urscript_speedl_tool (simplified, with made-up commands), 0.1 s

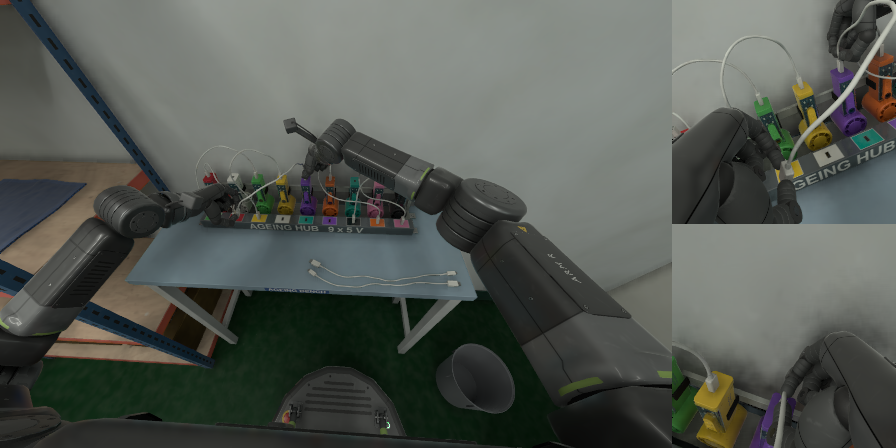R -96 415 559, -47 88 3, 6 0 100, 0, tips 18 35 106, 19 55 107, 6 44 74, -10 41 66, -22 39 59. L -251 422 394, 37 91 17, -5 21 -98, 4, tips 18 -33 106, 18 -60 108, 7 -45 62, -10 -42 56, -22 -41 51. Base. Camera 580, 0 76 65, 100 0 0

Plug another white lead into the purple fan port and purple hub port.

right: speedl(in_tool([-0.007, -0.003, 0.025, 0.00, 0.00, 0.00]), a=5)
right: rq_move(255)
right: set_thumb([0.000, 0.000, 0.000])
right: set_index([-0.004, 0.014, 0.007])
right: set_middle([0.000, 0.000, 0.000])
right: set_ring([0.000, 0.000, 0.000])
right: set_little([0.000, 0.000, 0.000])
left: speedl(in_tool([0.000, 0.000, 0.000, 0.00, 0.00, 0.00]), a=5)
left: rq_move(255)
left: set_thumb([0.000, 0.000, 0.000])
left: set_index([0.000, 0.000, 0.000])
left: set_middle([0.000, 0.000, 0.000])
left: set_ring([0.000, 0.000, 0.000])
left: set_little([0.000, 0.000, 0.000])
set_base([0.000, 0.000, 0.00])
